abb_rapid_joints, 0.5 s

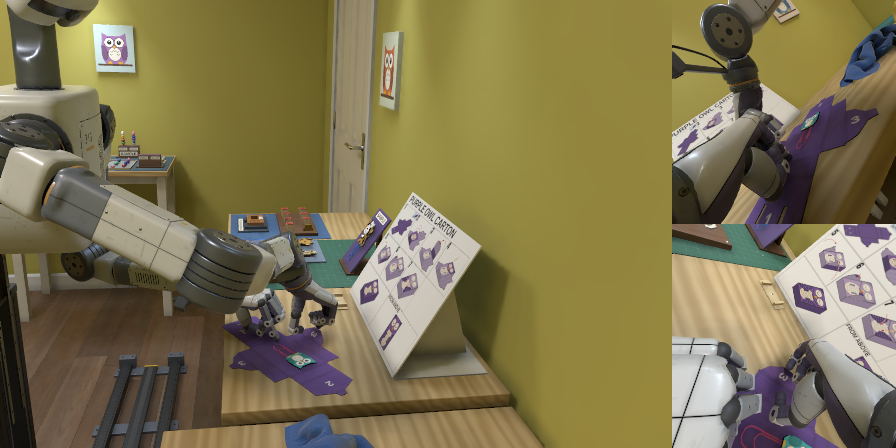R joints 67 24 -96 94 42 -54 52, 534 4 17, -7 -4 -100, 84 54 -8, 21, tips 17 22 107, 16 73 108, 6 43 74, -10 40 66, -21 39 60. L joints -10 15 -31 110 3 -19 1, 461 8 9, 54 -31 -78, -64 45 -62, 0, tips 21 -44 80, 17 -49 125, 6 -44 74, -10 -40 66, -22 -39 60. Torso joints 723. Base. Camera 389 -1114 593, 16 94 -28, 99 -16 3
T_ROB_R: MoveAbsJ [67.3,24.4,-95.7,94.2,42.4,-54.3,51.5], vmax, fine, tool0;
T_ROB_R: g_MoveTo 20.8;
T_ROB_R: Set_thumb [16.5,22.4,106.5];
T_ROB_R: Set_index [16.4,72.9,108.3];
T_ROB_R: Set_middle [6.2,43.4,74.1];
T_ROB_R: Set_ring [-9.5,40.3,65.8];
T_ROB_R: Set_little [-21.4,39.0,59.6];
T_ROB_L: MoveAbsJ [-10.2,14.8,-30.6,110.5,3.2,-18.5,1.4], vmax, fine, tool0;
T_ROB_L: g_MoveTo 0.0;
T_ROB_L: Set_thumb [21.0,-44.0,80.2];
T_ROB_L: Set_index [17.1,-48.7,124.7];
T_ROB_L: Set_middle [5.9,-43.6,74.4];
T_ROB_L: Set_ring [-10.1,-40.1,66.3];
T_ROB_L: Set_little [-22.4,-39.1,60.2];
Set_torso [723.2];
Set_base [0.0,0.0,0.0];

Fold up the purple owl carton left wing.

T_ROB_R: MoveAbsJ [68.2,26.5,-96.9,98.1,41.9,-55.1,53.6], vmax, fine, tool0;
T_ROB_R: g_MoveTo 18.3;
T_ROB_R: Set_thumb [16.5,22.5,106.5];
T_ROB_R: Set_index [17.2,67.6,106.7];
T_ROB_R: Set_middle [6.2,43.4,74.0];
T_ROB_R: Set_ring [-9.6,40.4,65.6];
T_ROB_R: Set_little [-21.2,39.1,59.4];
T_ROB_L: MoveAbsJ [-10.1,14.8,-30.6,109.6,3.2,-18.6,1.3], vmax, fine, tool0;
T_ROB_L: Set_thumb [21.4,-44.6,80.9];
T_ROB_L: Set_index [17.7,-44.5,123.3];
T_ROB_L: Set_middle [5.7,-43.9,74.4];
T_ROB_L: Set_ring [-10.1,-40.1,66.2];
T_ROB_L: Set_little [-22.4,-38.6,60.4];
